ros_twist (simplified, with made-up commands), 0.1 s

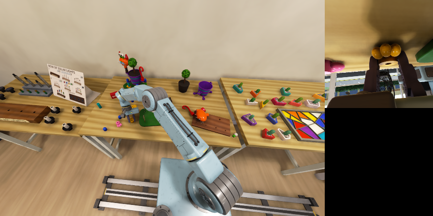R 420 469 16, -47 -17 -87, 34 -94 0, 26. Base. Camera 16 192 693, 63 6 -78, 10 -100 0

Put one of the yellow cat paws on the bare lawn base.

twist: {linear: {x: 0.001, y: -0.001, z: 0.122}, angular: {x: 0.00, y: 0.00, z: 0.00}}
gripper: {position: 0.016}
cmd_vel: {linear: {x: 0.000, y: 0.000}, angular: {z: 0.00}}
